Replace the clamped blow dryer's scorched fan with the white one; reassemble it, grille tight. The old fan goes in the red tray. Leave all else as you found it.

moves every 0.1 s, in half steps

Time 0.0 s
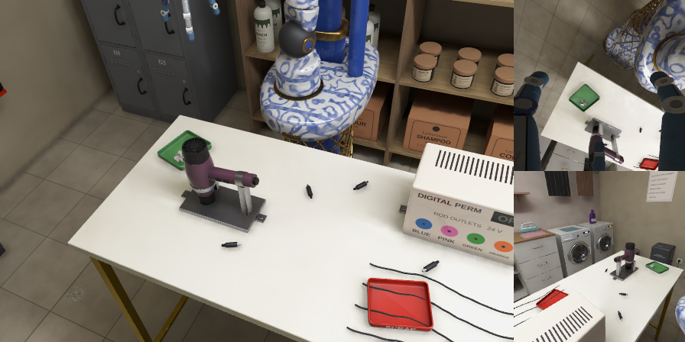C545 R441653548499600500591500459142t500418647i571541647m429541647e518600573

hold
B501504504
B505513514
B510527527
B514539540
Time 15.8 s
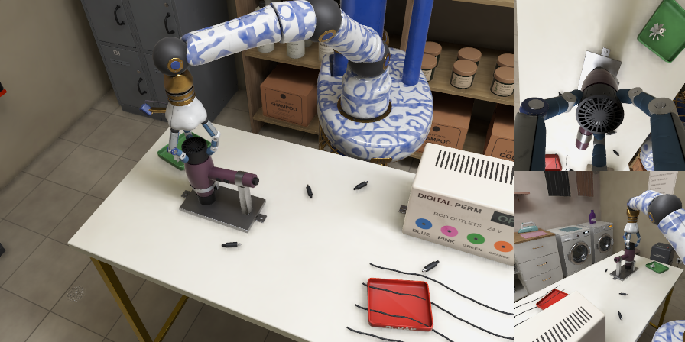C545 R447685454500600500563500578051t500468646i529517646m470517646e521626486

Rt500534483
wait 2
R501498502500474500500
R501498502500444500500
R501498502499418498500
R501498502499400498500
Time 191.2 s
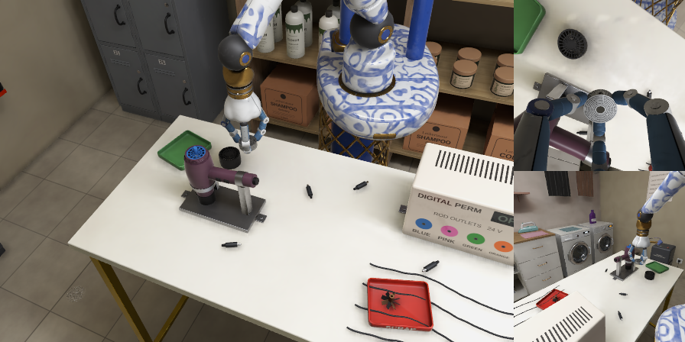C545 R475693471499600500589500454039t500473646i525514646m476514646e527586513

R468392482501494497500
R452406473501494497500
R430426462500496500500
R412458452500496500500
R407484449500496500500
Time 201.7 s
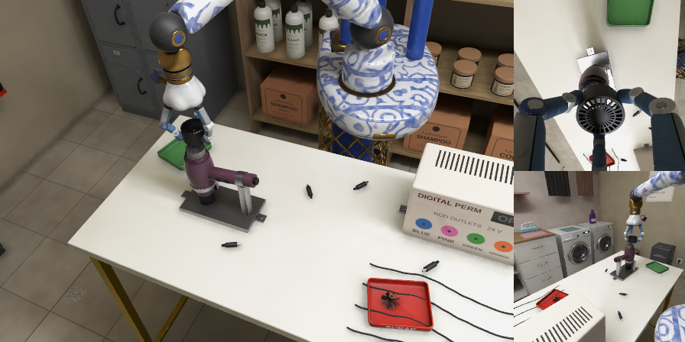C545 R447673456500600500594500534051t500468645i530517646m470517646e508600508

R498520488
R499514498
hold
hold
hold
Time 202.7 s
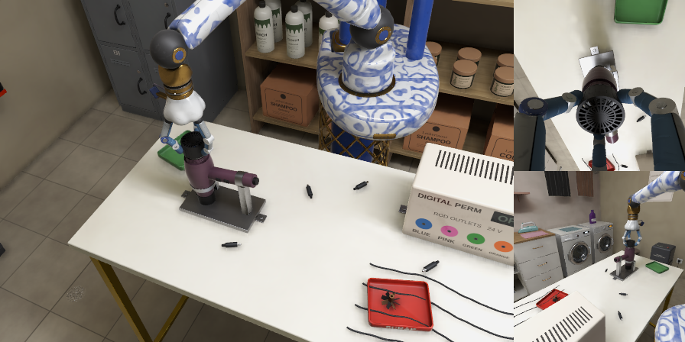C545 R446681455500600500593500536051t500468645i530517646m470517646e506602506

R500518500
R500514500
R500512500
R500508500
hold
hold
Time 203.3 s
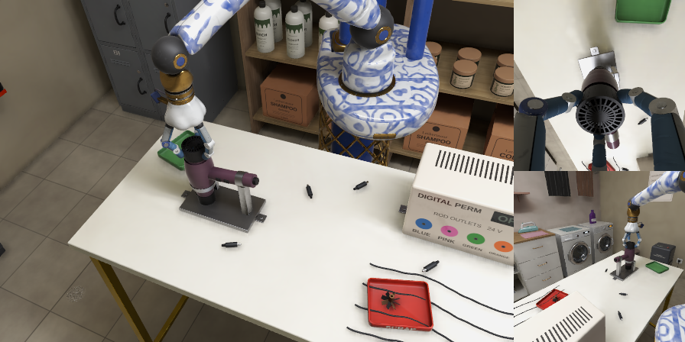C545 R446684455500600500593500536051t500468645i530517645m470517646e506603506

R504502500500528500500
R504502500500558500500
R504504500502584499500
R504504500502600499500
R504502500500610500500
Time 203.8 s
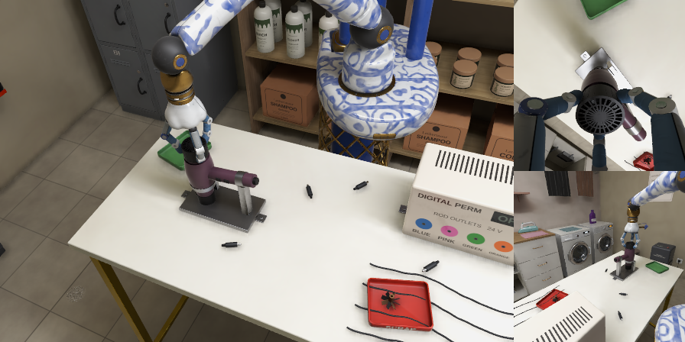C545 R446684455500600500598500481051t500468645i530517645m470517646e508602504

R504502500500610500500
R504502499502610499500
R504502499502612499500
R504504499500612500500
R502504499500610500500
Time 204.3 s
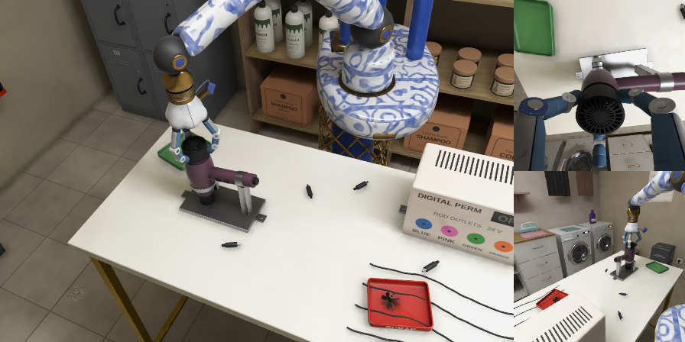C545 R446684455500600499535500406051t500468645i530517645m470517646e511602499

R502502499502612499500
R501502497502612499500
R501502497502612499500
R502502499500610500500
R500502500500610500500e516506473
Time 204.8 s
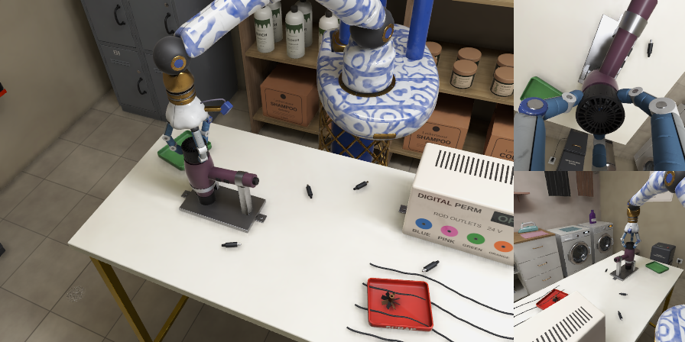C545 R447684455500600500439500421051t500468645i530517645m470517646e515602494

R500502500502612499500
R499502498502612499500
R498502501501610502500
R498502501501610502500
R498502501500612500500
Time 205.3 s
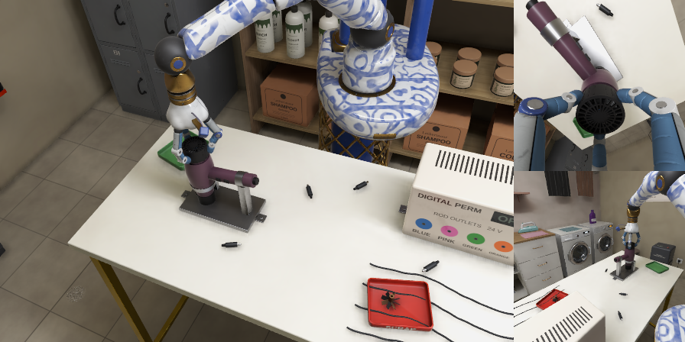C545 R447685454499600500401499511051t500468645i530517645m470517646e519604488

R499502503500612500500
R499502503502612499500
R499502503500610500500i459479474
R499502503500610500500
R500502504500612500500
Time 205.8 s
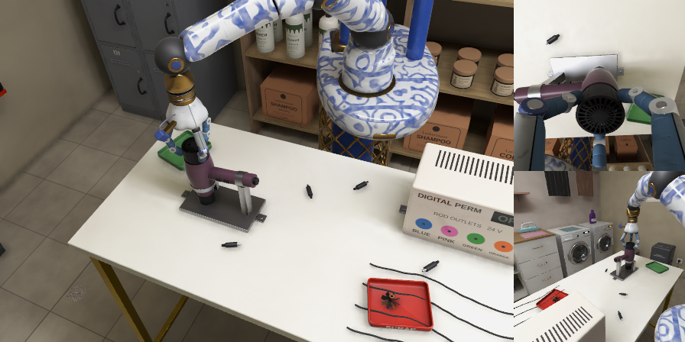C545 R447685454500600499457500590051t500468645i530517645m471517646e521607483

R500502504500612500500
R500502504500610500500
R500500504502608499500
R500500504502594499500
R501500504500572500500
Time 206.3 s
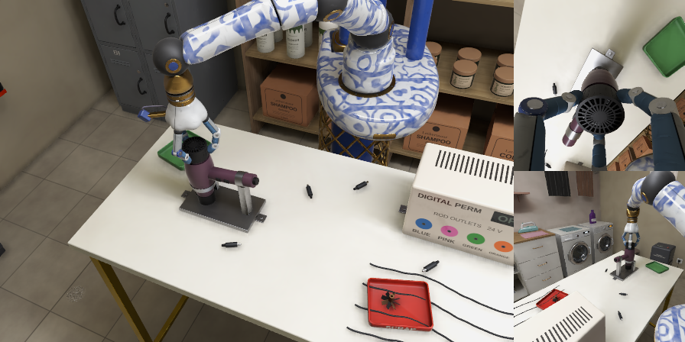C545 R447685454500600500551500586051t500467645i530517645m470517646e523610478

R501500504500540500500
R501500504500516500500
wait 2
Rt500524490i467484483m533483483
Rt500508498i488494497m512494497
Rt500499500i500500501m500500501
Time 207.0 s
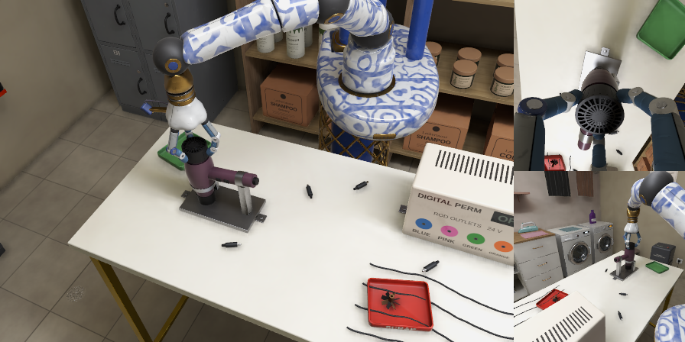C545 R447685454500600499566500575053t500466646i530517646m469517646e523611477

Rt500499500i501501500m499501500
Rt500499500i501501500m499501500
R501500502t500499499i501501499m499502499
Rt500497500i503502500m497503500
Ri503502500
Rt500498500m498501500
hold
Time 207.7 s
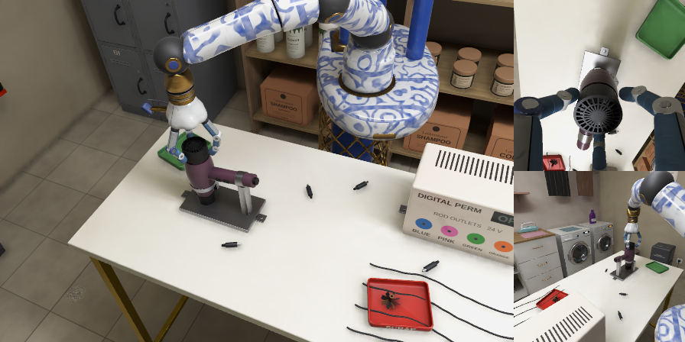C545 R447685455500600500566500575063t500461646i534519646m465520646e524611477

R500500500500494500500t500499500i501501500m499501500
R500500500500472500500t500498501i501501501
R500500500500446500500
R500500500500418500500
R500498500500400500500
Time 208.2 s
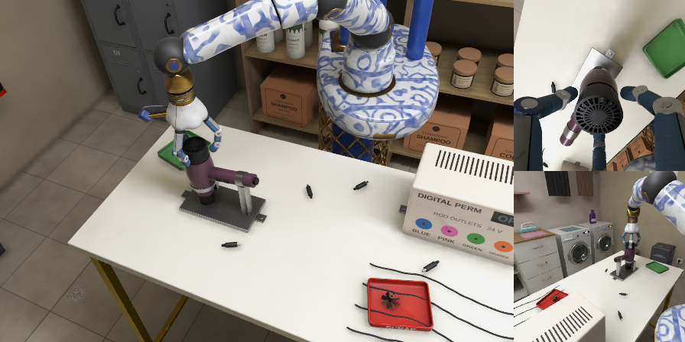C545 R447685455500600500533500594066t500459647i536520647m465520646e523609479

R500498500500392500500
R500500500500392500500
R500500500500390500500i500501500
R500500500500390500500
R500498500499392498500
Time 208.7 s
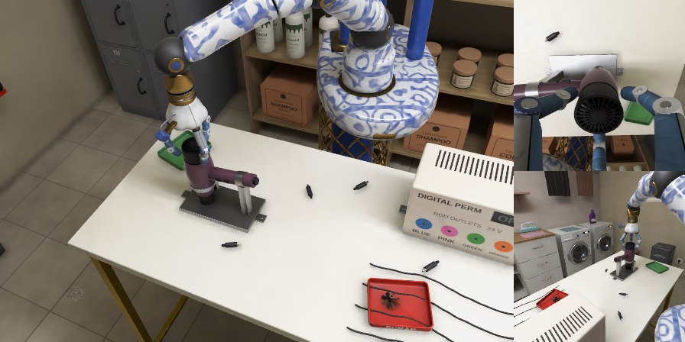C545 R447685455499600500437500578066t500459647i535521647m465520646e520606485

R500500500499392498500e490494514
R500500500500390500500
R502500499500390500500
R500498500500390500500
R500500500499390498500
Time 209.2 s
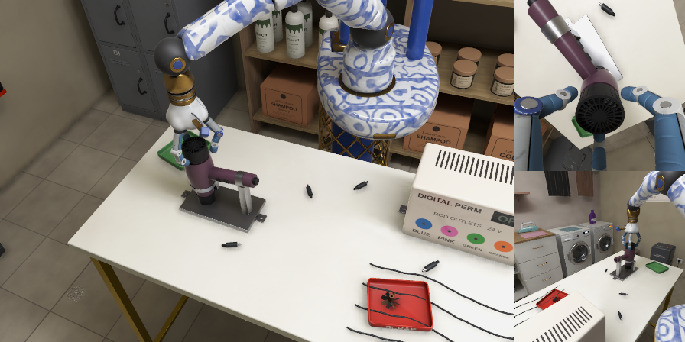C545 R447685455500600500400500498066t500459647i535521647m465520646e518603489

R500500500499390498500
R500500500500392500500
R500500500500392500500
R502500499500390500500
R500500500499390498500
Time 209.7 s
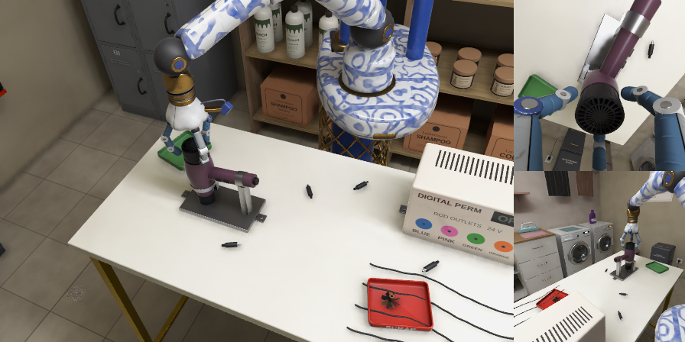C545 R447685455500600500459500409066t500459647i535521647m465521646e514602495

R500498500499390498500
R500498500500390500500
R500500500500392500500
R502500499500392500500
R500500500500390500500
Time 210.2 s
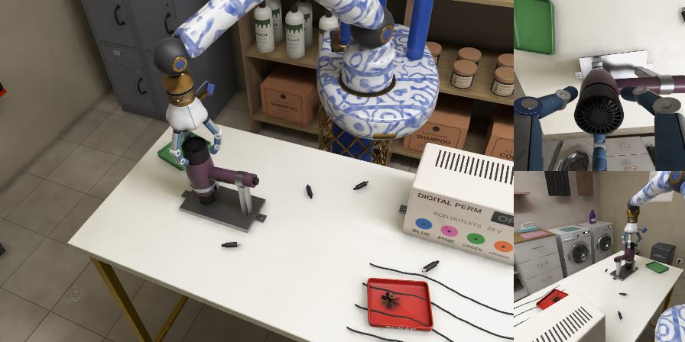C545 R447685455500600500556500417066t500459647i535521647m465521646e511602499

R500500500498390501500
R501500502499392498500
R501498502499390498500
R500500500498394501500
R500500500498410501500
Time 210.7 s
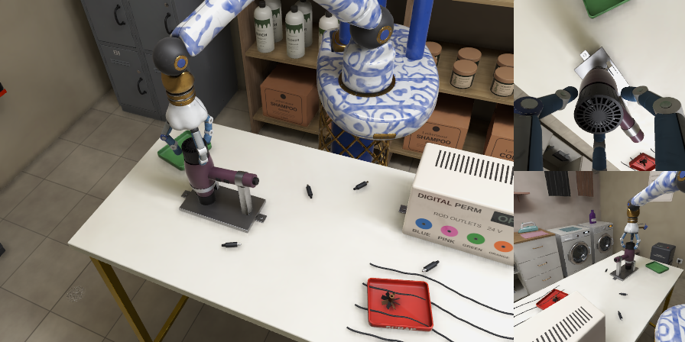C545 R447685455500600500600500503066t500459647i535521647m465520646e507602505

R502498499500430500500
R499500498500460500500
R500500500500486500500
R500500500
Rt500503500i498498500m502499501
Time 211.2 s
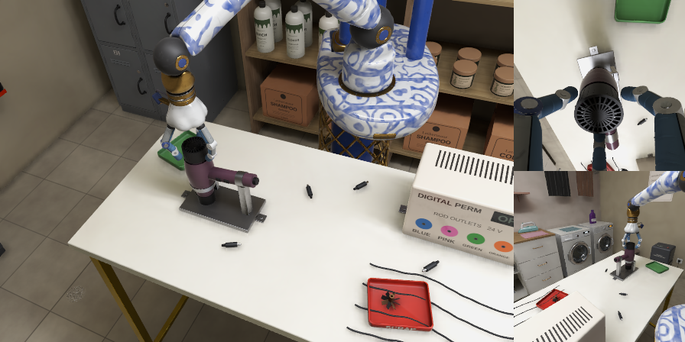C545 R447685455500600500593500536066t500459647i535521647m465520646e506602506

Rt500508500i493495500m507496501
Rt500502500i499499500m501500500
Rt500510498i487492497m512493497
Rt500522492i473484488m526485488
Rt500534485i460477476m539477477
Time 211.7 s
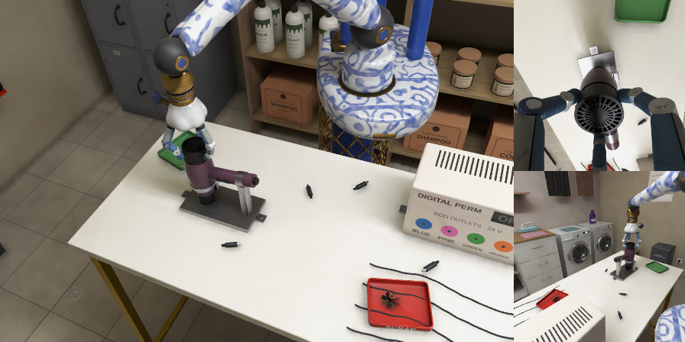C545 R447685455500600500593500536053t500465646i530517646m471517646e506603506

Rt500534483i459477473m538478475
Rt500534484
Ri460476474m537478476
Rt500533485
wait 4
R503496501
hold
hold
R503496501500526500500
R503496501500554500500
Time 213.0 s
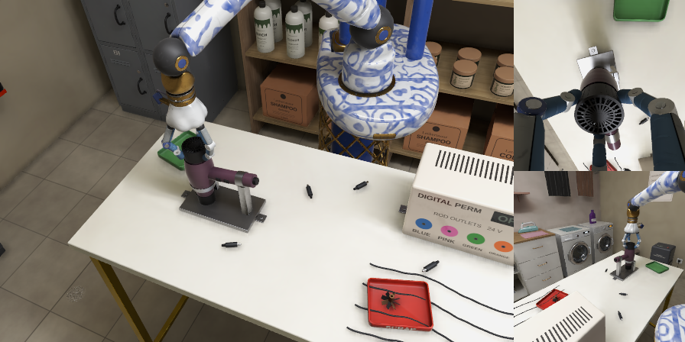C545 R447685455500600500596500529051t500466646i529517646m472516645e506602506

R503496501500580500500i461475474m538479476
R503496501500596500500
R503498501502604499500
R503498501502606499500
R503498501503606501500
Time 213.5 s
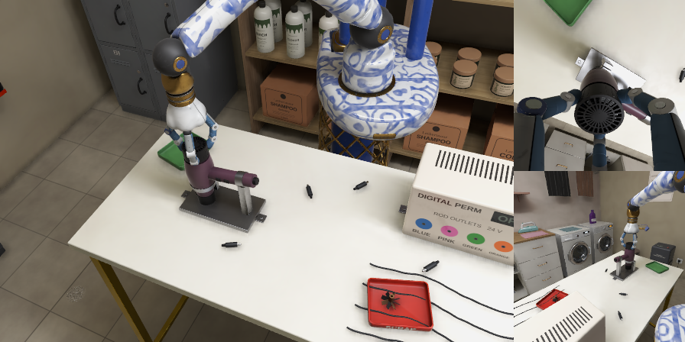C545 R446685454500600500585500448051t500466646i529517646m472517645e509602502

R503498503501606502500
R503498503500606500500
R503498503502604499500
R503498503502606499500
R503498503502606499500
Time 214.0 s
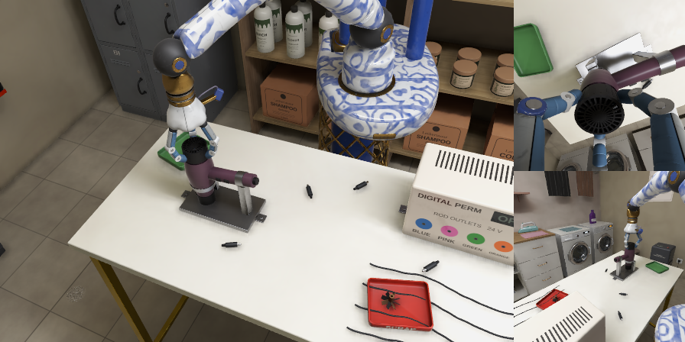C545 R446685454500600500505500400051t500466645i529518646m472517645e512602497

R503498503502606499500
R503498501502606499500
R503498501500606500500
R504498500501604502500
R504498500502604499500
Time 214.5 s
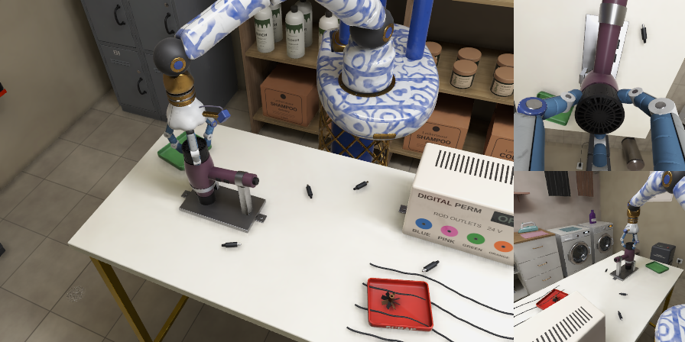C545 R446685455499600499421499439051t500466645i529518646m472517645e516602493

R503498501502606499500t500532485i461474473
R503498501502606499500
R503498501500606500500
R503498501500606500500e514510475
R503498501500604500500
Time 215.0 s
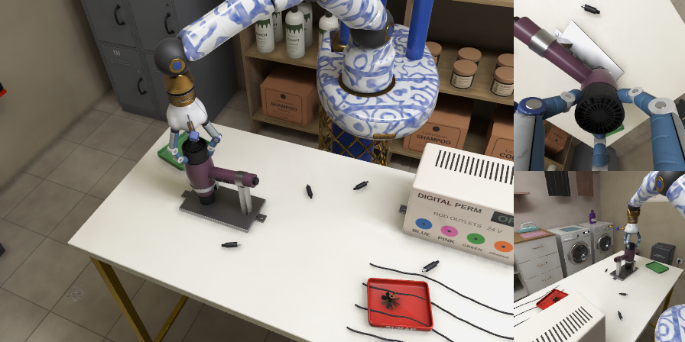C545 R447686455500600499405500532051t500466645i530517646m473517645e519604487

R502498499502604499500
R500498500500604500500
R500498500501604502500
R500498500500600500500
R500498500500586500500
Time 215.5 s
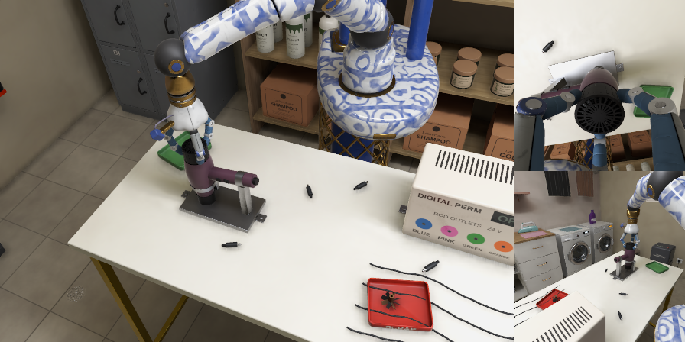C545 R447686455500600500471500596051t500466646i530517646m473517645e521607482

R501498502500568500500m536477476
R499498503500538500500
R499498503500514500500
hold
hold
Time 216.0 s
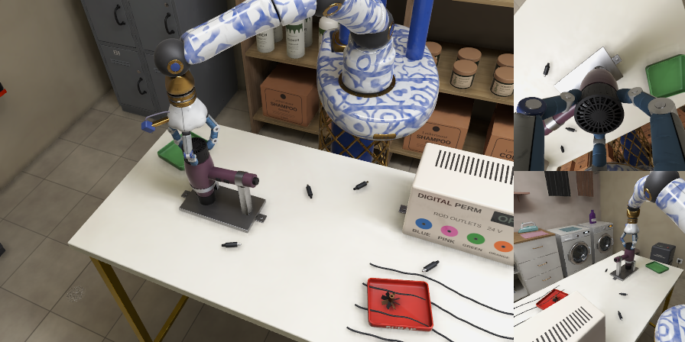C545 R447686455500600500504500600051t500465646i530517646m472516645e522608480

R500498500500518500500
R500498500500542500500
R499498503500562500500
R499498503501572502500
R499498503501568502500
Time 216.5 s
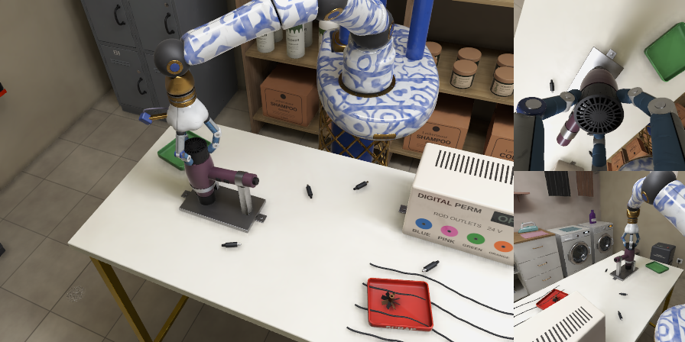C545 R447686454500600500544500590051t500465646i529517646m472516645e523610478

R499498503500554500500
R499500503500530500500
R499498503500510500500
hold
hold
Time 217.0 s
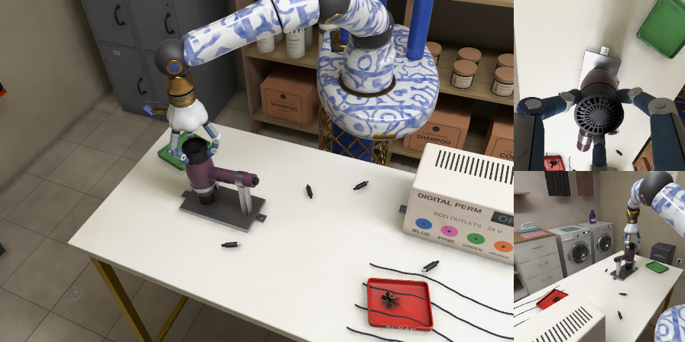C545 R447686454500600500566500575053t500464646i530517646m471516646e524611477

Rt500518494i479485490m521488491
Rt500499500i499500500m501500500
Ri501500500m499500500
Rt500499500i501501500m499501500
Rt500499500i501501500m499501500
Rt500498500i502501500m499501500
Rt500497500i503501500m498502500
Rt500497500i503501500
Rt500499500
Ri502501500m498501500
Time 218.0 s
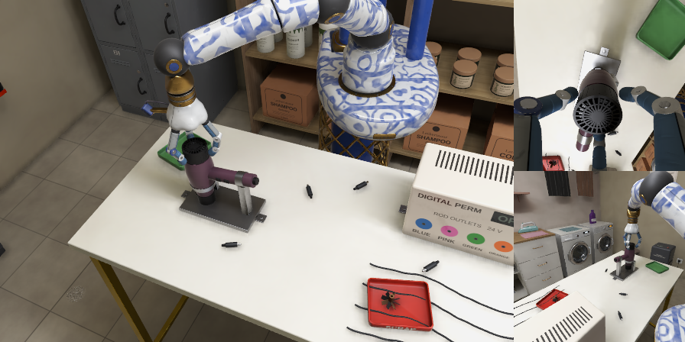C545 R447686455500600500565500576063t500459646i534519646m467519646e524611477

R500498500500486500500i502501500m498501500
R500498500500460500500t500499500i502501500
R500500500500432500500m498501501
R500500500500408500500t500499501
R500500500500396500500
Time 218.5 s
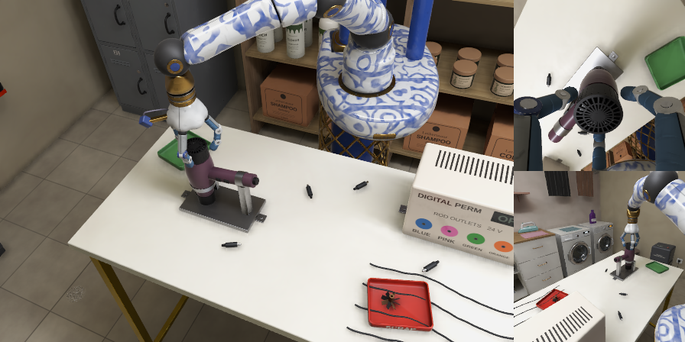C545 R447686455500600500514500599067t500458646i536520646m464521647e523609479

R500500500500392500500
R500498500499392498500
R500498500499392498500e493492515
R500500500500390500500
R502500499500392500500
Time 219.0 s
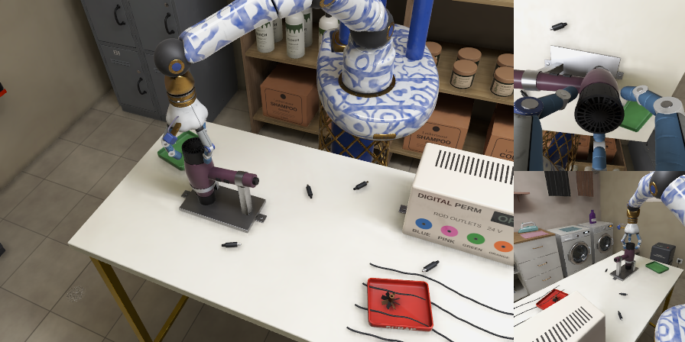C545 R447686455500600500424500565067t500458647i536520646m464521647e520606484

R502500499499392498500
R500500500499392498500
R500498500500392500500
R500498500500390500500
R500500500499390498500
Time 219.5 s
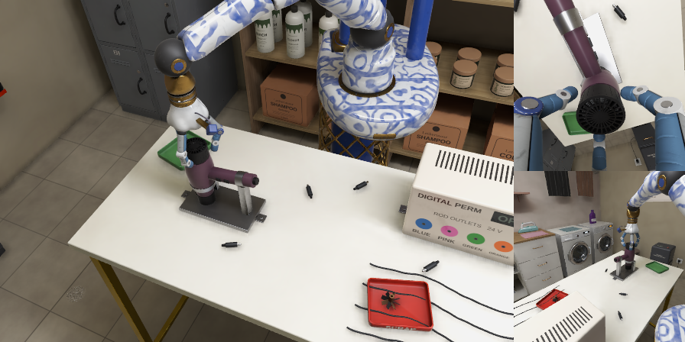C545 R447686455500600500405500469067t500458647i536520646m464521647e517604490

R498500501499390498500
R500500500500392500500
R502500499500392500500
R502500499499392498500
R500500500499390498500
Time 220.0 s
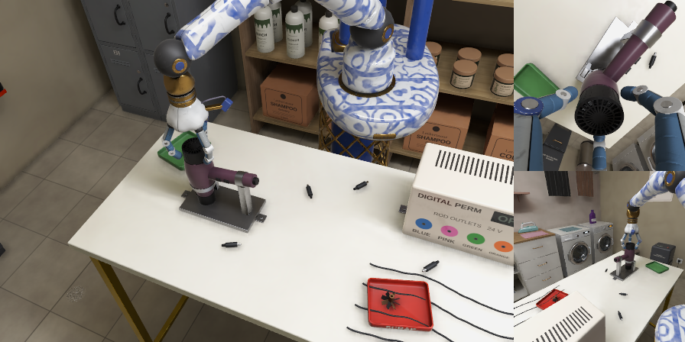C545 R447686455500600500476500403067t500458647i536520646m464521647e514602495

R500498500500400500500
R500498500500418500500
R500500500500446500500
R500500500500476500500
hold
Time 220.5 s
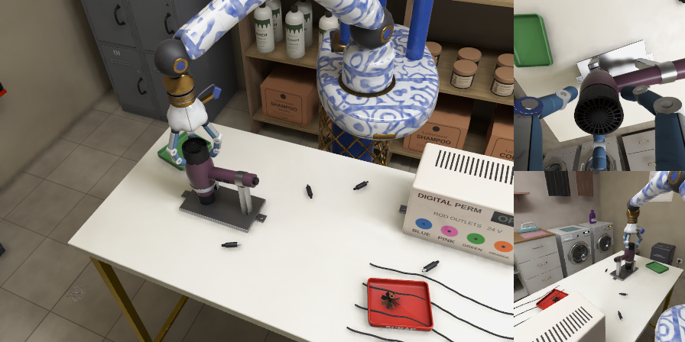C545 R447685455500600500528500404067t500458647i536520646m464521647e512602498

hold
Rt500506500i495498501m505497500
Rt500511500i491495501m510495500
Rt500509498i489494498m511494497
Rt500520493i475485489m526485489
Rt500531485i463479477m539477476
